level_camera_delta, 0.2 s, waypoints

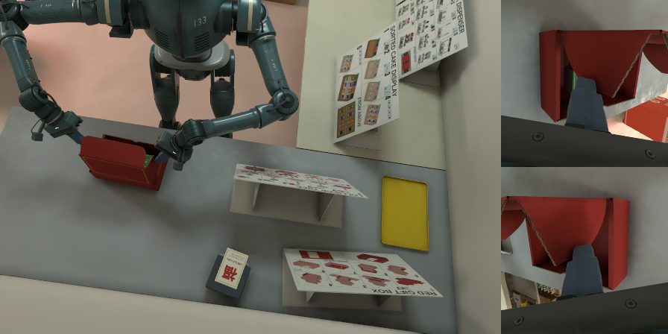R -467 1155 499, 51 79 -34, -84 54 -2, 0. L -219 1154 452, -61 78 -12, -77 -55 32, 0. Base. Camera 1313, 7 93 35, 100 -8 0

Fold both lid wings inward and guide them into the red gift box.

R519500494500500500501 L479501501500500500501 B500500500
